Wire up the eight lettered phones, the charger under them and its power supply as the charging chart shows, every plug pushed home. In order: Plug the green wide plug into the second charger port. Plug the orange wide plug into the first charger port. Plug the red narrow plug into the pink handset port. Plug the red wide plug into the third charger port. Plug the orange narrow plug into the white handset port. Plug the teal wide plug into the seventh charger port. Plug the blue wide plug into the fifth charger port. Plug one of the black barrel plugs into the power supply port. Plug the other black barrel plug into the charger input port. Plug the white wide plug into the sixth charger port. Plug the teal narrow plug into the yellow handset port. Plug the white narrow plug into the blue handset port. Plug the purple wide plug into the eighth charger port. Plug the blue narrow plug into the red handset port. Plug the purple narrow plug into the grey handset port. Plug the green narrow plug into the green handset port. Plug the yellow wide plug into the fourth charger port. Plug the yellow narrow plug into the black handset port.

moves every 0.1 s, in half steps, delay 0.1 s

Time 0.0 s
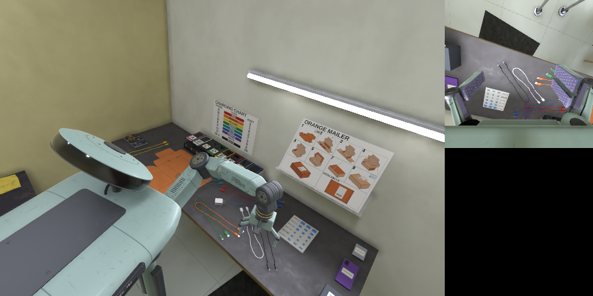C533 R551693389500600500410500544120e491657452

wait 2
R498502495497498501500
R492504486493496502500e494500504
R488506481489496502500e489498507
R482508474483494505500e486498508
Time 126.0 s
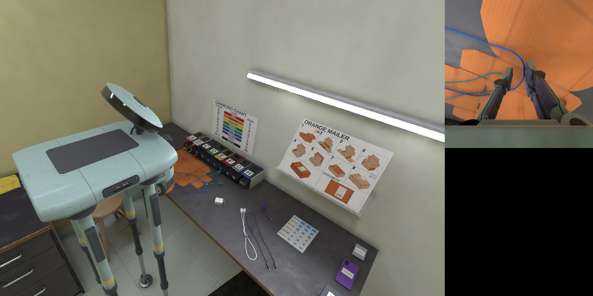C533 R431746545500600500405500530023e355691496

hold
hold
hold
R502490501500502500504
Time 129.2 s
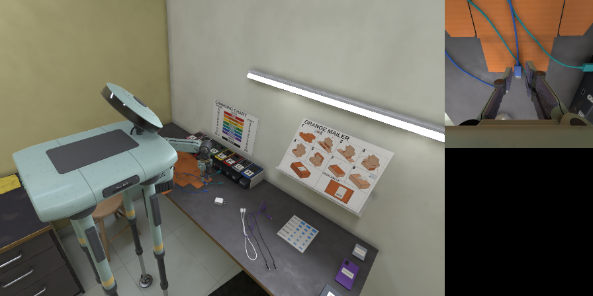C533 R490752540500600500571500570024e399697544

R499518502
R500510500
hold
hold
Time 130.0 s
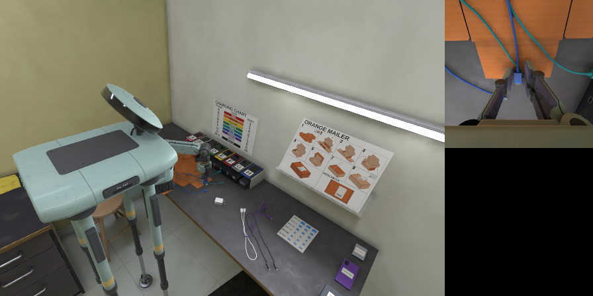C533 R489755540500600500571500570016e399697544

hold
hold
hold
hold
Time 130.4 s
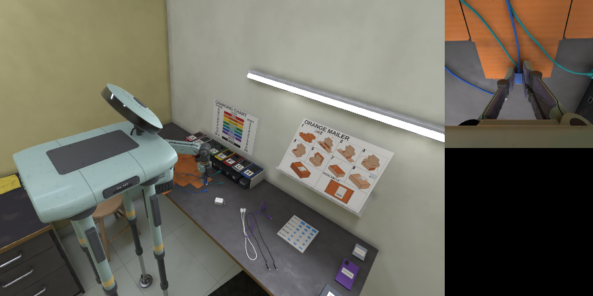C533 R489755540500600500571500570015e399697544

R500486500
R500472500500498500500
R499458504500492500500
R496452511498484499500
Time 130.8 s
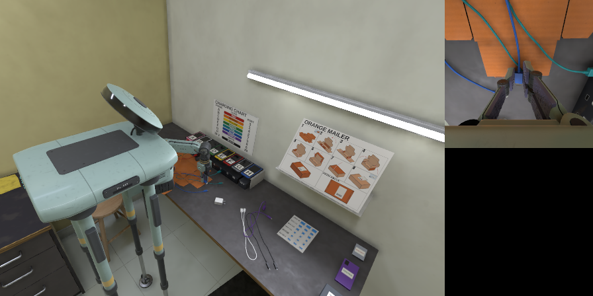C533 R489751540500600500570500571015e399695544

R493464530497466497500
R489484547497446497500e482492491
R484498560498426495500e479496488
R483500568498414493500e473502486
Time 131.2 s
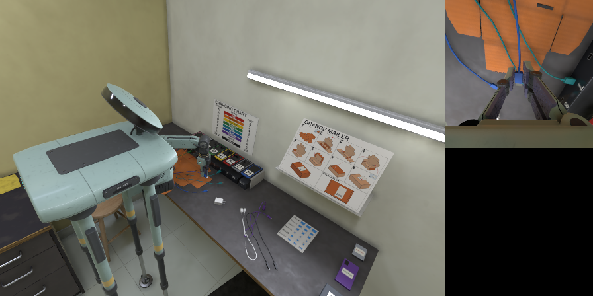C533 R488745548503600499544500590015e396693542

R482500572499410491500e475506487
R481500576501410492500e479504488
R481500574503410492500e484500492
R481500570503412492500e488498493
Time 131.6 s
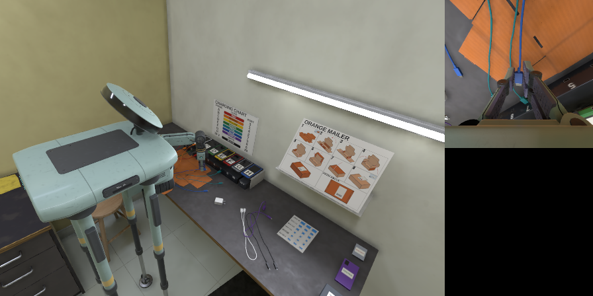C533 R484745564509600502478500597015e391694539

R484500560505424493500
R488506549504442495500
R492524533503462499500
R500540517503482499500
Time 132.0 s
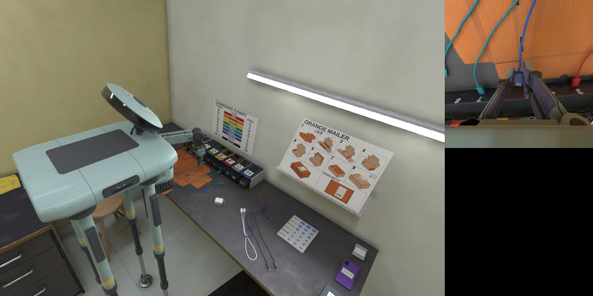C533 R481746576510599509432501574015e390695539

R511536517503492499500
R518524520e519506511
R519510518
R514504514
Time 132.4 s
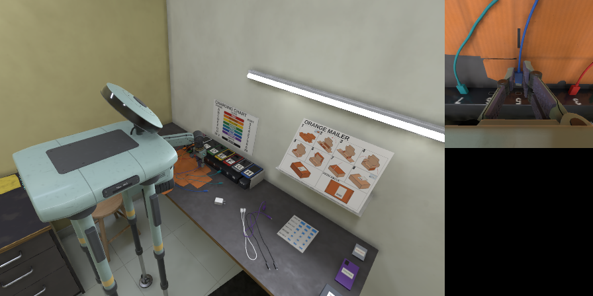C533 R483753580510599510428500569015e394697541

R507500509
R505500504
hold
hold
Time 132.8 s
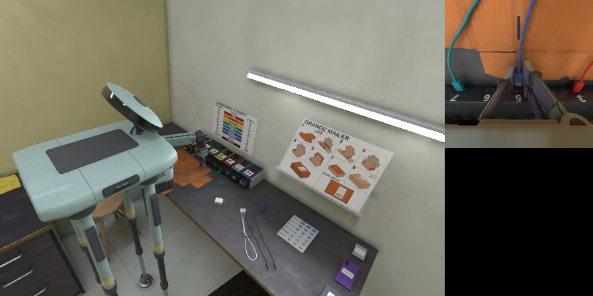C533 R485753582510599510428500570015e395697541

hold
R506500507
R514500514
R515500516
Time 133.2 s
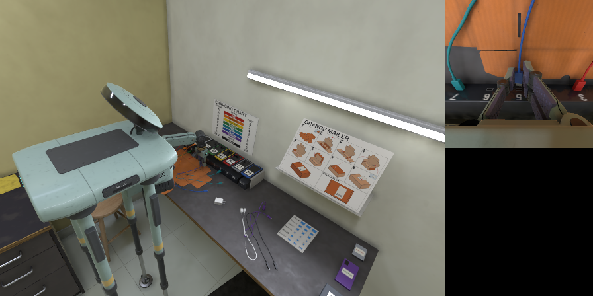C533 R486753583510599510428500570015e397698542

R514500514
R512500513500500500500
R511500510
R509500510
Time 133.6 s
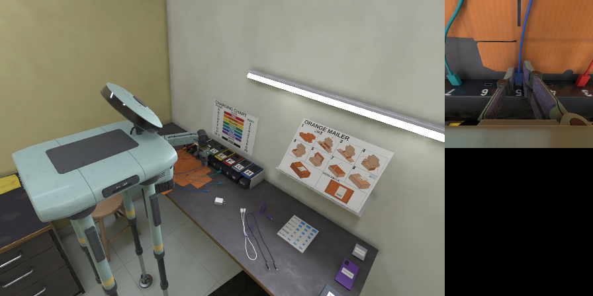C533 R488753585509599509428500570015e400698544

hold
R508498507
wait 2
R511500510
R512500513
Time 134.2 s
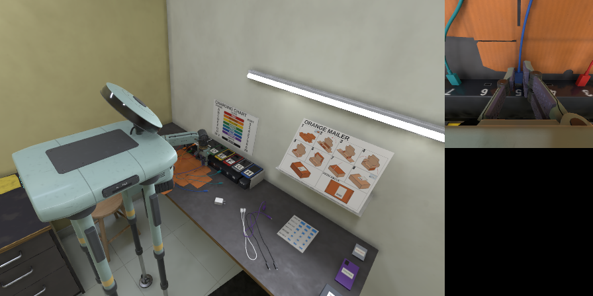C533 R488753585508599509428500570015e400697544

R514500514
R513498511
hold
hold
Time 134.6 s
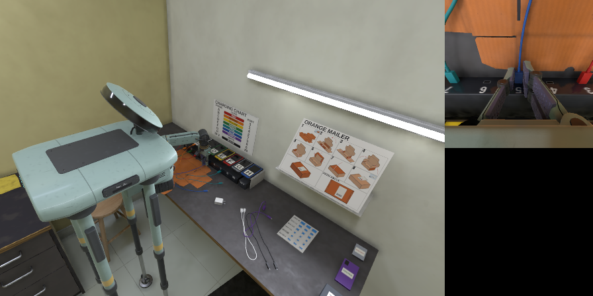C533 R489753587509599509428500569015e402698545

R503498503
R501498498
R497498497
R496498494e492492497
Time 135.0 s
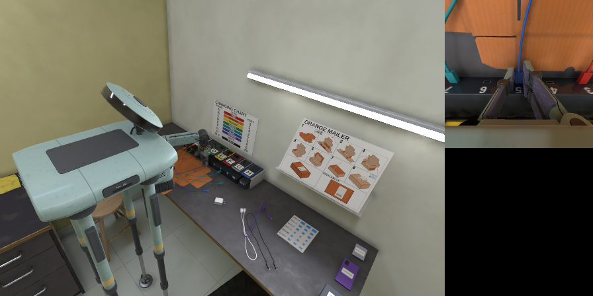C533 R489753587509599510428500569015e400698544

Re496492499
hold
hold
hold
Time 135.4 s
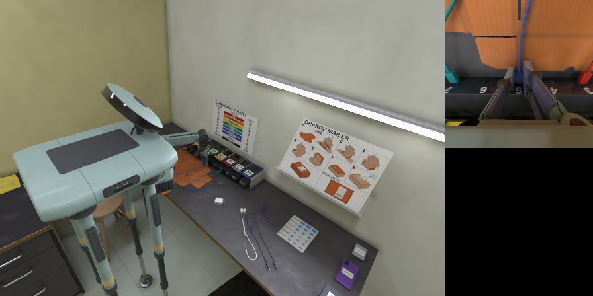C533 R489753586510599511428500570015e400697544

R496498494497500501512
hold
R497498497500500500500
hold
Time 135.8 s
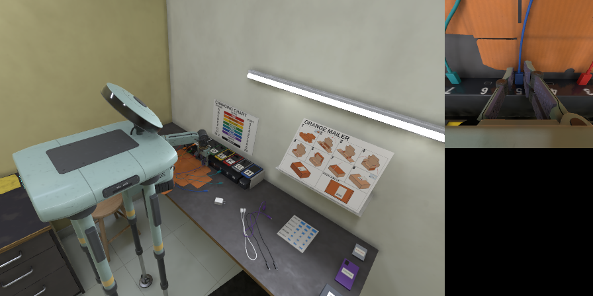C533 R489753586510599510428500570025e400697544

hold
R493494495
R489484490
R489462490
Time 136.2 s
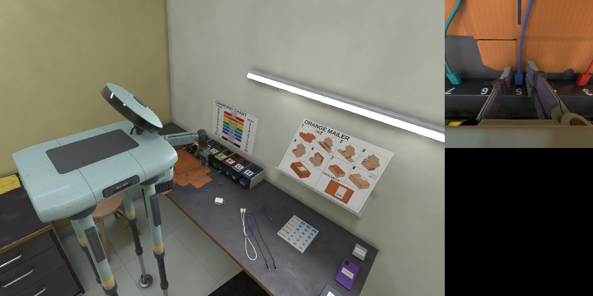C533 R488752585510599510428500569027e398696543

R493446489500500500496
R502456484500504500500
R513476475499508502500
R527492450497516501500e511490506
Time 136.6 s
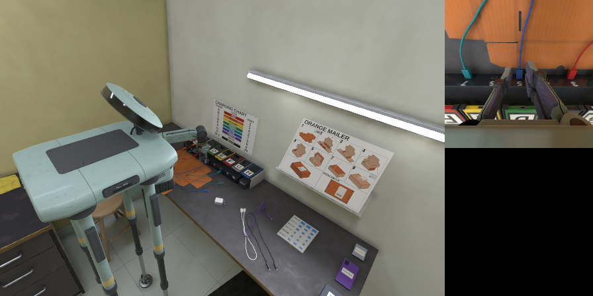C533 R487743582510599510429500571023e398693543

R541498423497524501500e513490505
R552500404499532502500e523496513
R556502393499534504500e535500515
R560498388497536501500e546498519
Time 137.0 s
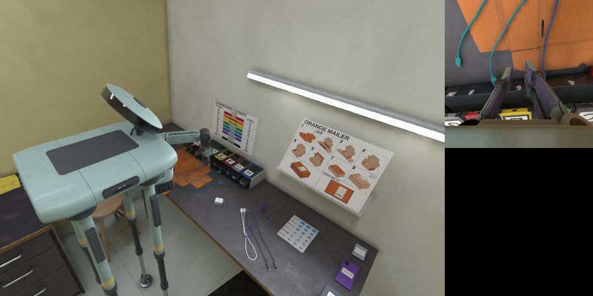C533 R497742564510599508445499583023e403691545

R561502386497536501500e556500521
R560498390497536501500e565494521
R558502387497536503500e573496522
R560498388497536501500e584496520
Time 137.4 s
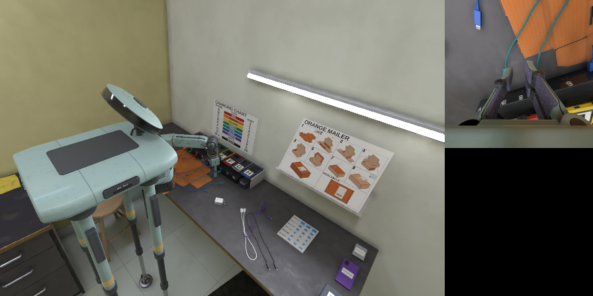C533 R509742540510599504469500595023e416690550

R561500386499536502500e596498518
R560500388499536502500e604496513
R558500389497536501500e607492505
R559500385497536501500e616492498
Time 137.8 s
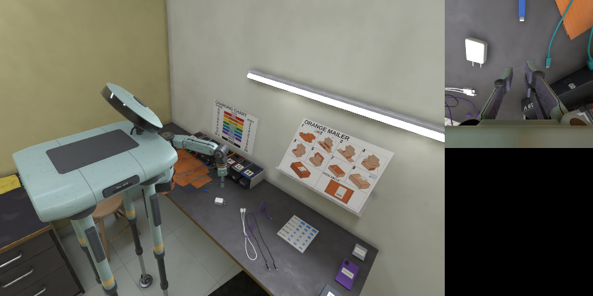C533 R522742515508600501496499600023e439689553

R561500386499536502500e623492490
R559500392499536502500e623492479
R560500388499536502500
R558500389499534502500
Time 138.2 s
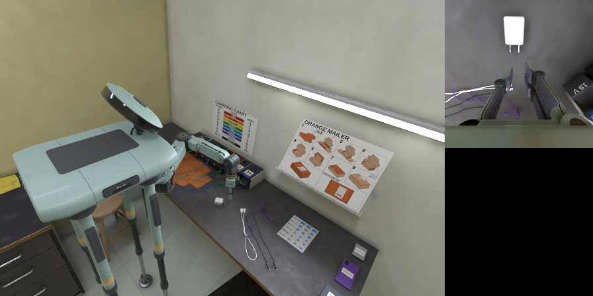C533 R535742490506600499523500597023e466687548

R558500387499536502500
R557500391500536500500e611496442
R560500388500536500500e608492433
R559500392500534500500e600498426
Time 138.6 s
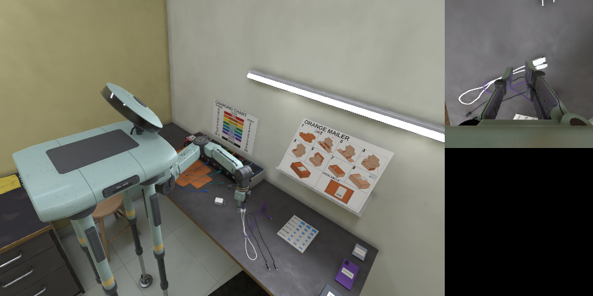C533 R548742466504600498548500587023e492686535

R561500386500536500500e597500416
R560500388500536500500e589496409
R559500392502534501500
R560498390502536501500
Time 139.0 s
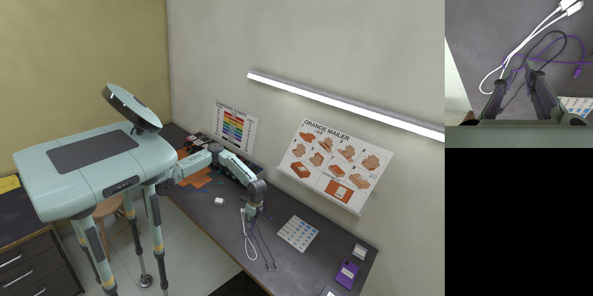C533 R561742441502600498570501571023e513686514

R559500392500536500500e562504395
R560500388501536498500e554498388
R560500394501534498500e544496384
R556498399501532498500
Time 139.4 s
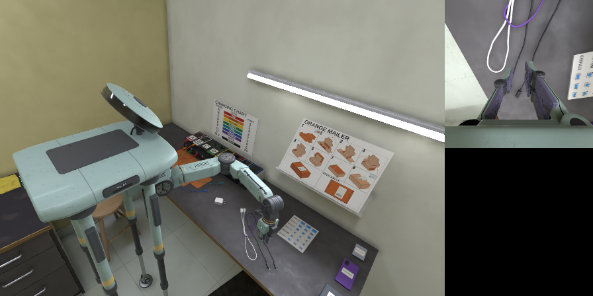C533 R574742416500600499587501550023e525686489

R551498408501528498500
R540500432501522498500
R530500453501516498500
R520500473501510498500
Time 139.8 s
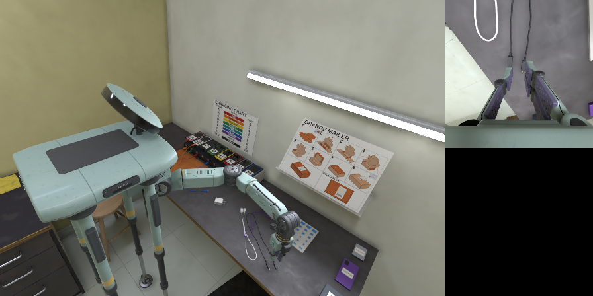C533 R583742398499600500595501531023e529687468

R513500483499506497500
R507500492
R505500498501502498500
R503500499
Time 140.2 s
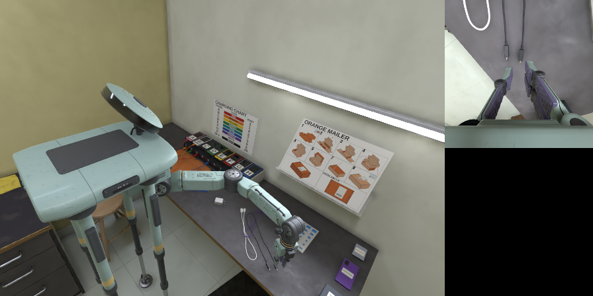C533 R586742395500600500596500528023e529687464

hold
hold
R500506506498502499500
R499514515498504499500e498498523
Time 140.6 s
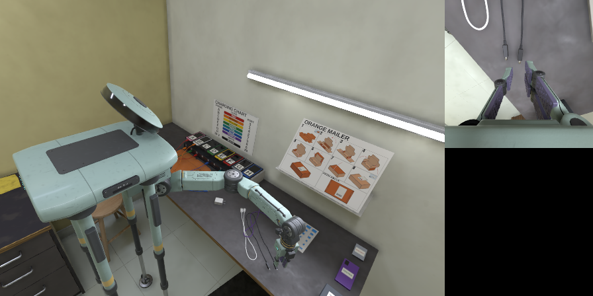C533 R586742395500600500596500527023e529687465

R496528528500508500500e500504530
R495536537500512500500
R495538530500510500500
R498534518500506500500
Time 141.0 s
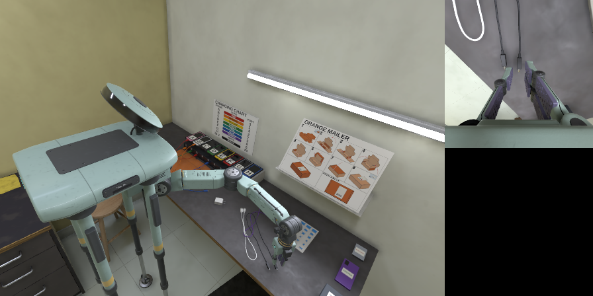C533 R585749401500600500598500520023e529690472

R498530510500504500500
R500528506
R499522504
R500514500
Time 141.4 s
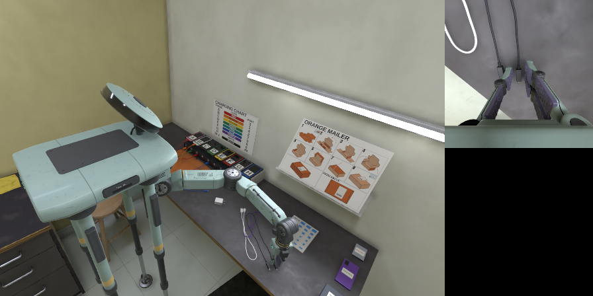C533 R585755403500600500598500518023e529693474

R500508500
hold
R500502500500500500490
R500502500500500500490
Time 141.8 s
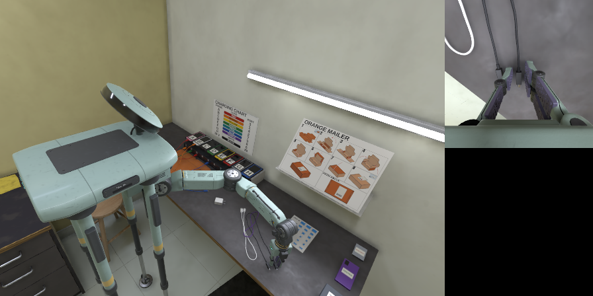C533 R585756403500600500598500518023e529694474

R500502500500500500490
R502500501500500500482
hold
R500500500
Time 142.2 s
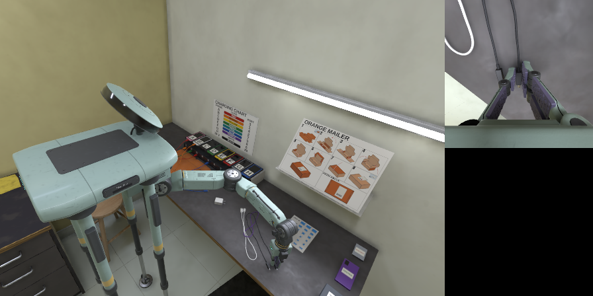C533 R585757403500600500598500518011e529694474

hold
hold
hold
hold
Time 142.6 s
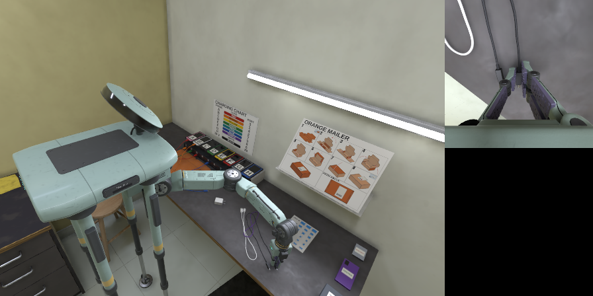C533 R585757403500600500598500518010e529694474

R500486500
R499468504
R491444520500498500500e495470526
R482426543500496500500e492460546
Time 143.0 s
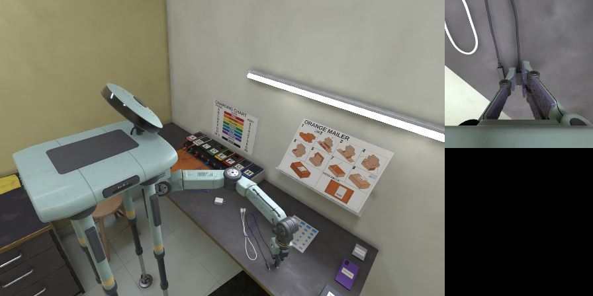C533 R584750405501600500598500518010e528691476

R473420569500494500500e481456574
R464426587499492502500e475462587
R459426596499490502500e466464592
R459426596501490503500e459462587
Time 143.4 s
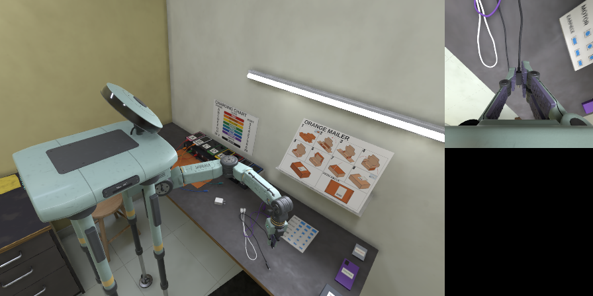C533 R577733422501600499597499524010e523682495

R458426597501490503500e455462583
R460426598501490503500e450464580
R461426594499490502500e448468573
R463420589496490501500e443468569
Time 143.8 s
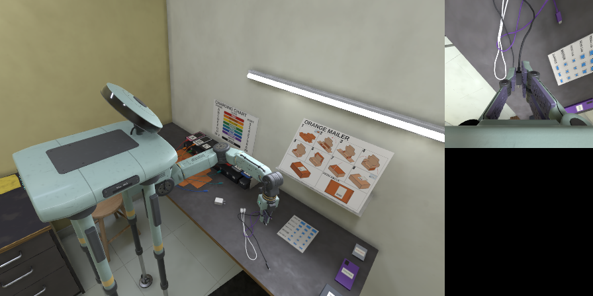C533 R568717443502600499595499531010e512674513

R469406572489488494500
R478390554484484486500
R489380530478482479500e446468544
R497376508474482473500e454470532
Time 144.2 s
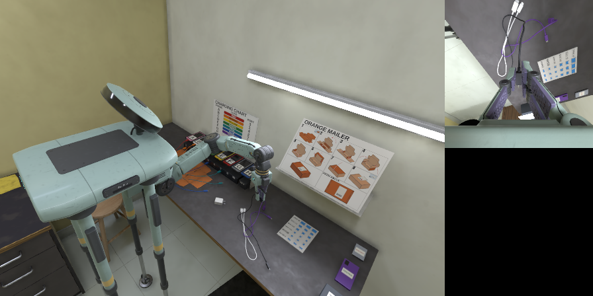C533 R563694455513598488590493542010e499667525

R502372501469480469500e458476527
R503370499467478469500e461482526
R505372498463478467500e463490525
R506372496459480466500e465498526
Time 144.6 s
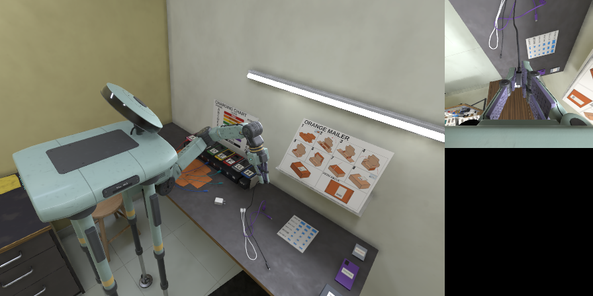C533 R563666455538587469580486558010e491663530

R505368498454480464500e467506526
R503366499452480463500e470510525
R503366499452482463500e478512520
R504368499455484465500e485506512
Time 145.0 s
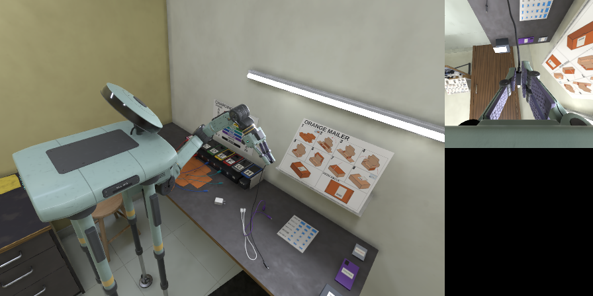C533 R564637454564560451567489574010e484664535

R504370499460488468500e492498504
R503370499465494472500e502490494
R501368498468498476500e509480486
R501372498472500479500e511476481
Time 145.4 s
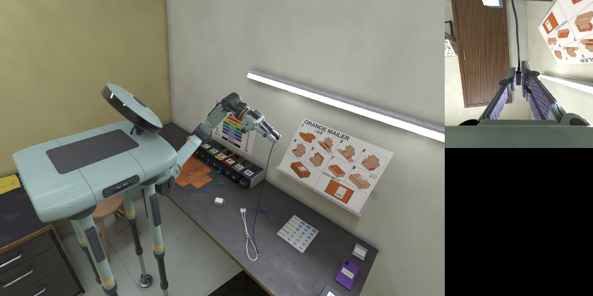C533 R564609454576532443561496579010e484661533

R500388500475500480500e511478481
R496402499481500482500e508480484
R487432495486502486500
R478462490493502491500
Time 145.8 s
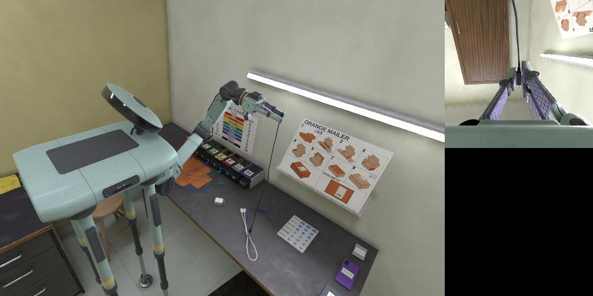C533 R563588453578514439561500579010e486656530

R470482489495504496500
R462494488498504499500
R454500485500506500500
R449502481500506500500
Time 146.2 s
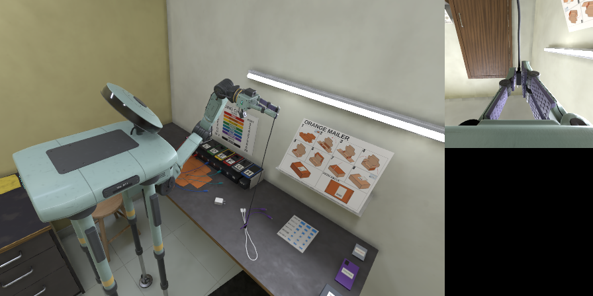C533 R554586450577512437564501577010e485656531

R447502481500506500500
R446500480500508500500e484498509
R446498480500510500500
R446498480500510500500
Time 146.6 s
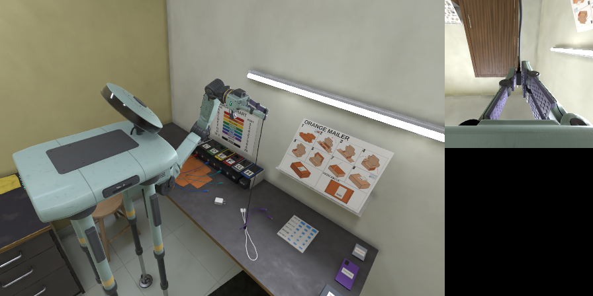C533 R543586446573511433568501574010e482656533

R447500481499508502500
R447500481499510502500
R450500484500510500500
R457500484502510501500
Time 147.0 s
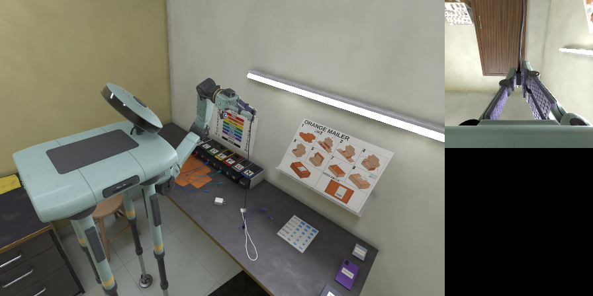C533 R531586442569511428572501569010e481656533

R464500487500508500500
R474500490500506500500
R483500494
R491500497500502500500
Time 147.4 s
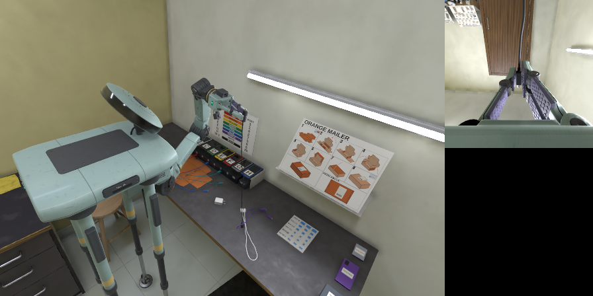C533 R525586440565512425575501566010e481656533

hold
R500500500
hold
hold
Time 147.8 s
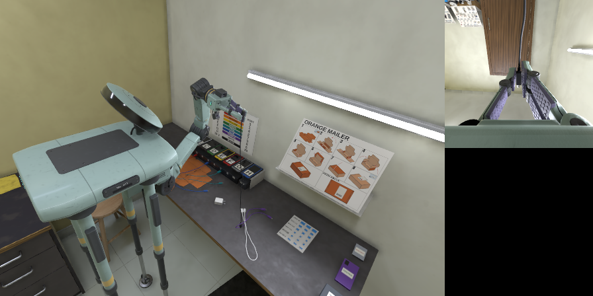C533 R525586440565512425576501565010e481656533

hold
hold
hold
hold
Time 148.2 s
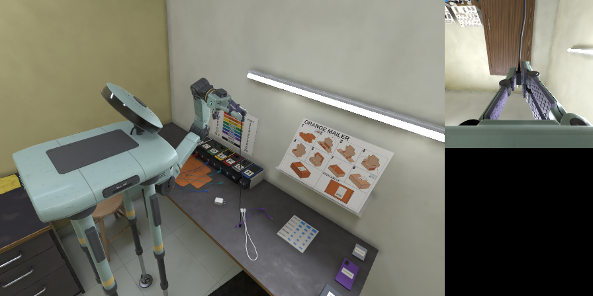C533 R525586440565512425576501565010e481656533

hold
hold
hold
hold
